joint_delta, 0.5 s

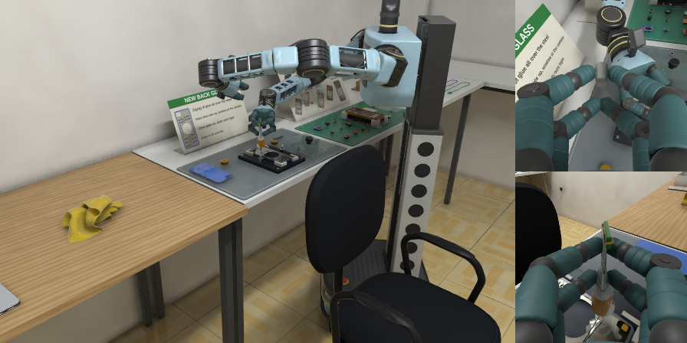R joints 56 14 -78 77 136 -30 7, 471 190 119, 0 98 -17, 100 0 0, 0, tips 19 -4 129, 19 9 129, -19 12 129, -19 -10 129. L joints 107 34 -130 51 1 91 157, 553 172 240, -24 -84 -48, -94 33 -11, 10, tips 18 13 130, 19 -13 130, -19 -6 131, -19 5 131. Torso joints 663. Base. Camera 301 1733 685, 11 -90 -43, -99 -12 0

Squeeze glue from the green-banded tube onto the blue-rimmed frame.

R510486490478521499485500t500516490i500471480m500470481r500531479 L499500500500500500499490t500492497i500513494m500515493r500485492 B500500500
